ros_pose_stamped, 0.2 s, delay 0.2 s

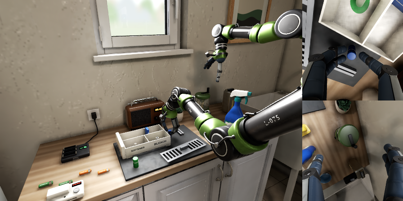R 817 -105 332, 38 5 -92, 92 -15 37, 126, tips 0 -75 146, 12 74 147, -12 74 147. L 726 231 56, 0 0 -100, 89 46 0, 26, tips 0 22 145, 12 -21 147, -12 -21 147. Camera 5 574 533, 89 -30 -35, -33 -94 -5
right_pose: {position: {x: 0.8175, y: -0.1048, z: 0.3324}, orientation: {x: 0.742, y: 0.641, z: 0.161, w: 0.108}}
right_gripper: {position: 0.1261}
right_thumb: {thumb_x: 0.0000, thumb_y: -0.0748, thumb_z: 0.1456}
right_index: {index_x: 0.0115, index_y: 0.0736, index_z: 0.1467}
right_middle: {middle_x: -0.0115, middle_y: 0.0736, middle_z: 0.1467}
left_pose: {position: {x: 0.7263, y: 0.2306, z: 0.0555}, orientation: {x: 0.522, y: 0.853, z: -0.001, w: 0.000}}
left_gripper: {position: 0.0260}
left_thumb: {thumb_x: 0.0000, thumb_y: 0.0223, thumb_z: 0.1453}
left_index: {index_x: 0.0115, index_y: -0.0206, index_z: 0.1469}
left_middle: {middle_x: -0.0115, middle_y: -0.0210, middle_z: 0.1468}

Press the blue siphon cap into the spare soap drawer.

right_pose: {position: {x: 0.8176, y: -0.1047, z: 0.3324}, orientation: {x: 0.742, y: 0.641, z: 0.161, w: 0.108}}
left_pose: {position: {x: 0.7262, y: 0.2305, z: 0.0548}, orientation: {x: 0.522, y: 0.853, z: -0.001, w: 0.000}}
left_gripper: {position: 0.0157}
left_thumb: {thumb_x: 0.0000, thumb_y: 0.0173, thumb_z: 0.1453}
left_index: {index_x: 0.0115, index_y: -0.0147, index_z: 0.1469}
left_middle: {middle_x: -0.0115, middle_y: -0.0160, middle_z: 0.1468}
